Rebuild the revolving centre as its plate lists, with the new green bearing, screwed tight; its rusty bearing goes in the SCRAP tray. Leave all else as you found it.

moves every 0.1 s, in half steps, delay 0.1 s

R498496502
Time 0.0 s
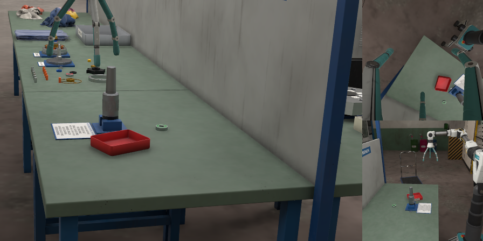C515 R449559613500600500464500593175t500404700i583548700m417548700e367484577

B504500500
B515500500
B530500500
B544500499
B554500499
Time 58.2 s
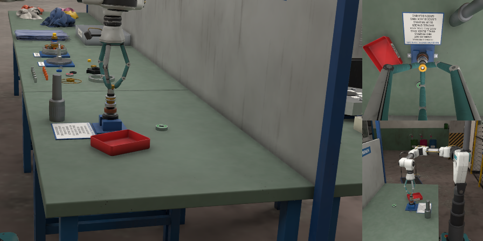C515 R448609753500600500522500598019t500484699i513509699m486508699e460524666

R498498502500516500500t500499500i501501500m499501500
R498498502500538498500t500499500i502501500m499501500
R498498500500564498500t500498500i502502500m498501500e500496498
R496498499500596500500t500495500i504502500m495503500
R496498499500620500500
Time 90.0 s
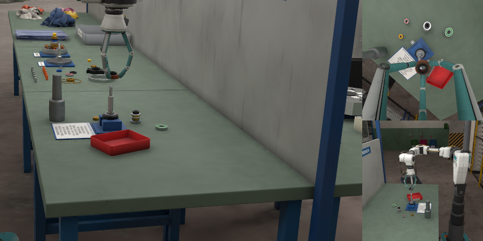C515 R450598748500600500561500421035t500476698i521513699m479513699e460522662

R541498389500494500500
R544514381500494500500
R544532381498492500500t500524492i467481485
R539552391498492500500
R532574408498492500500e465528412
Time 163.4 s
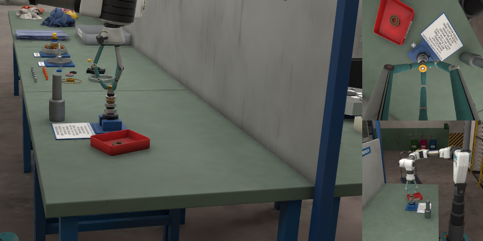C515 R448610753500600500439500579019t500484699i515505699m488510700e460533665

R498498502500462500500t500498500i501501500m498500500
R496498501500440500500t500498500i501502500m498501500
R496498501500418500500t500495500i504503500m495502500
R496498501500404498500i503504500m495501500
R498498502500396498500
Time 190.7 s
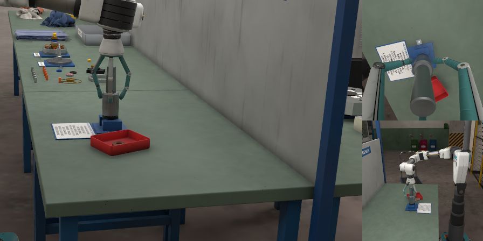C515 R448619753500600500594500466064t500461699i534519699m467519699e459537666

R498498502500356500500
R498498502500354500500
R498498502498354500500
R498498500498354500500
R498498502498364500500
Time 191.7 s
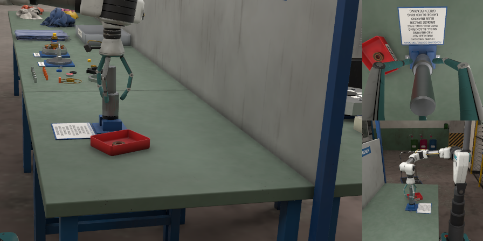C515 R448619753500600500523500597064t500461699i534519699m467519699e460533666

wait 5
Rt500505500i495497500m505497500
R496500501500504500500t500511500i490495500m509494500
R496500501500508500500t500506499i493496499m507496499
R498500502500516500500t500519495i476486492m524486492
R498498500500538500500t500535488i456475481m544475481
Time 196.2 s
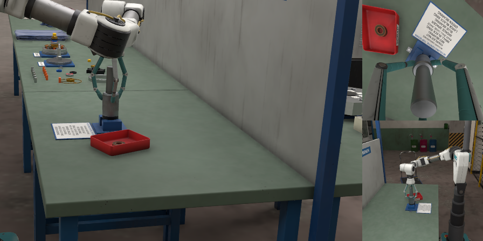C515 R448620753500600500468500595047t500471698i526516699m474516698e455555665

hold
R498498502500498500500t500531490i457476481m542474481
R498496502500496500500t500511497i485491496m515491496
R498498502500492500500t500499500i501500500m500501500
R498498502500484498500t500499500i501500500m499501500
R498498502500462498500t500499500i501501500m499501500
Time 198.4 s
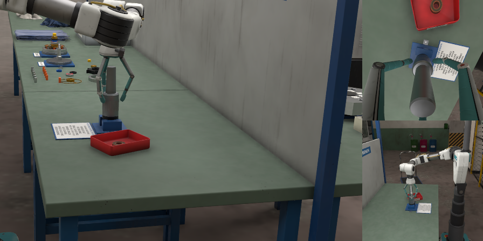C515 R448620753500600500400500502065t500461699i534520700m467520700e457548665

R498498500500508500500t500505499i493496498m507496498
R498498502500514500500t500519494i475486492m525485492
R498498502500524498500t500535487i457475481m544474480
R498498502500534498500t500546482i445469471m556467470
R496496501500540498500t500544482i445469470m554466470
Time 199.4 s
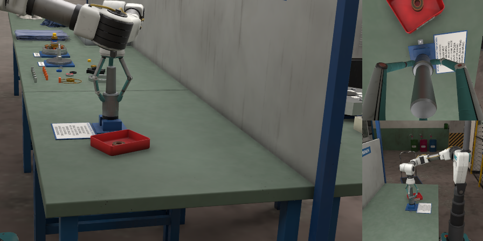C515 R448620753500600500408499538046t500471698i527514698m476517699e456550665

R496496499500546498500
R496496499500546498500
R496496499500546498500
R496496499498546500500i440476471m548460471
R494496497498538500500i438479470m544457471
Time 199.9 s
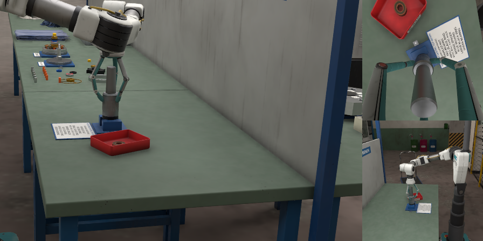C515 R449620754500600501424500565047t500471698i530510698m480520698e456551665

R492496497498530500500i435482470m541455472
R494496499500490500500i433485469m539452471
Rt501543483i431487469m537450471
R494496497t501543483i431488469m536450471
hold
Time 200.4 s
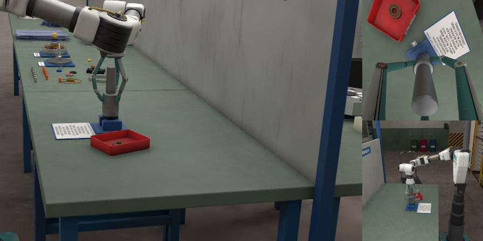C515 R449620754500600500429500570047t500471698i532509699m483521698e456552665

Rt501543483i432487468m538450470
R498498502500502500500
Rt501543484i431488469m538448470
Rt501543483i431489468m538447469
Rt501543484i430489468
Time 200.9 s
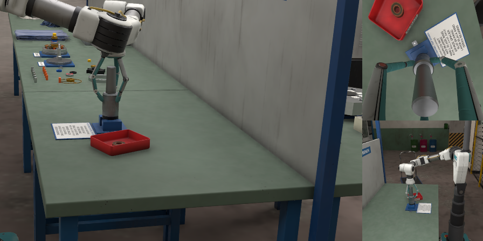C515 R449620754499600500426499567047t500471698i531510699m481520698e456552665

Rt501527492i453489484m528466484
R496496499500508498500t500505499i492499499m504494499
R496496499498510498500t500499500i501500500m500501500
R496496499498510498500t500499500i501501500m499500500
R496496499500508500500t500498500i500502500m498499500
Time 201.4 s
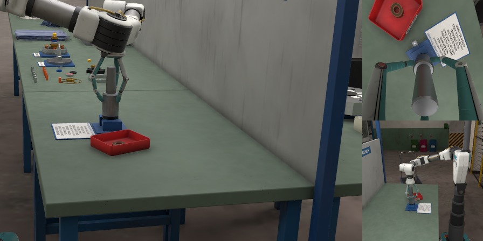C515 R449620754500600500428500569051t500469698i534510699m480522699e456552665

R496496499500506500500t500498500i501502500m498499500
R498490500t500492500i504506500m489502500
R498474502t500486501i508510500m480504500
R498456502t500486501i508510500m481504500
R498438502t500492501i505507500m490501500
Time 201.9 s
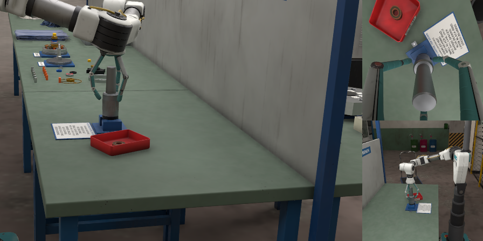C515 R449618753500600500430500571075t500456699i539519699m464525699e456551665

R498420502
R498402502
R496390501e515436506
R496384501i500501500e516418502
R498382502e516396500
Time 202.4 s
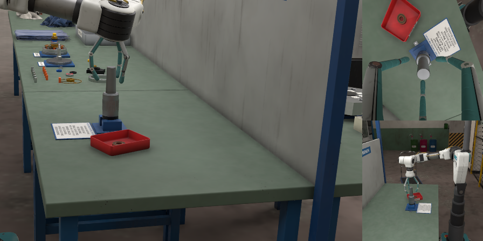C515 R449600754500600500430500571085t500451699i542524699m458525699e458543667

R498386502e512396502
R498396502e507400495
R496416501e503418496
R498442502
R498468502
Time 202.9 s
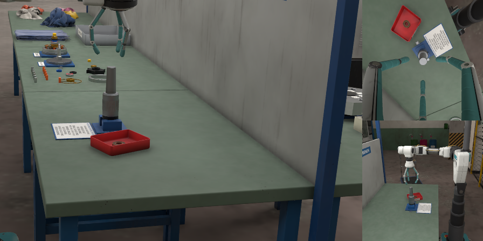C515 R449578754500600500430500571085t500451699i542524699m458525699e460523667

R498486502
hold
hold
hold
hold
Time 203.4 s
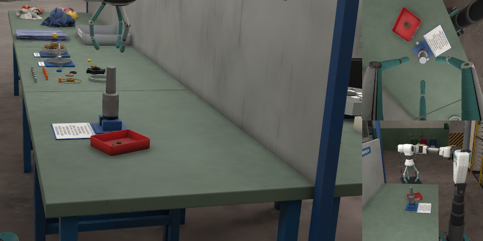C515 R449576754500600500430500571085t500451699i542524699m458525699e460519668

hold
hold
hold
hold
hold
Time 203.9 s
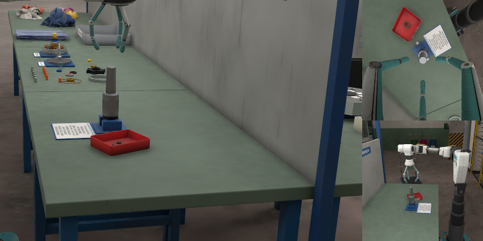C515 R449576754500600500430500571085t500451699i542524699m458525699e460519668

done
